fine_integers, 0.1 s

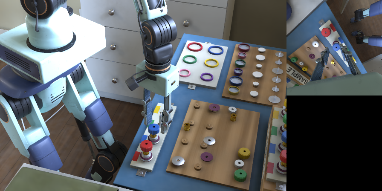R 434 3 95, 1 0 -100, -100 -3 -1, 43. Base. Camera 949 -699 873, -49 61 -62, 78 63 0
43360,290,9459,-22556,21785,-35,4322,0,0,0

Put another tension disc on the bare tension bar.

44954,-97,10059,-24019,20158,-29,4323,-20,-10,0
